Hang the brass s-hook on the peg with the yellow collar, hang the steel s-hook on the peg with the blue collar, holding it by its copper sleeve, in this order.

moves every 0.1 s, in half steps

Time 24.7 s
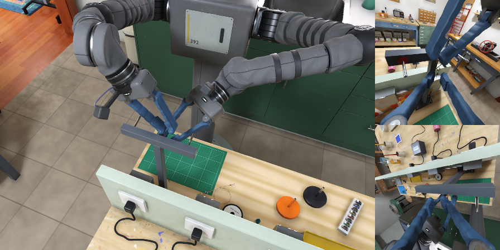C553 R491641349550585485422552535018e436619432 L487658351426543449440492580015e616613397

hold
hold
L500500500500500500485
hold
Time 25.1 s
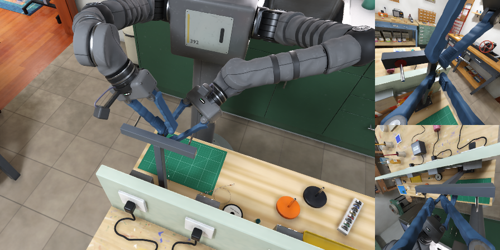C553 R491641349550585485422552535018e436619432 L486657350426543449440492580003e615613396

hold
hold
hold
hold
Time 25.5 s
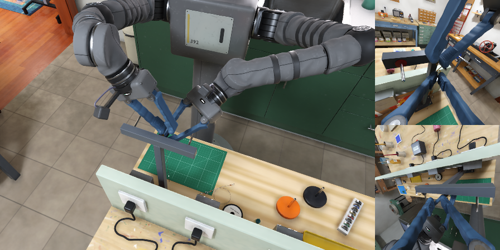C553 R491641349550585485422552535018e436619432 L486657350426543449440492580002e615613396

hold
R500498498
R498494498
R498488498498500500500 L500500500500498500500
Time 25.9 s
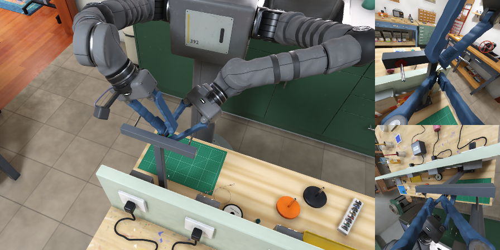C553 R491641348550585485422552535018e437619431 L486657350426543449440492580002e615613396

R498486498496500502500 L498500500500496500500e494492501
R498486498494500503500 L498498498498488498500
R500490498492500503500 L498498496496478498500
R500494498492500503500 L499496494492468495500
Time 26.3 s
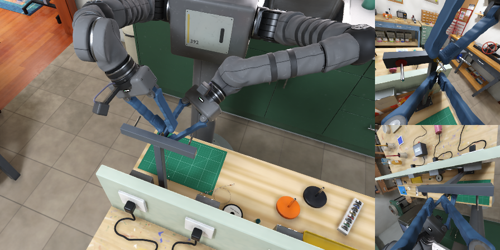C553 R491639348549585483421552533018e436618432 L486657350429543444436493577002e613612396

L501496494490460495500
R500500500496500502500 L501496494490454495500e415454504
L503498494488452495500e401446509
L503498494488450495500e390442516
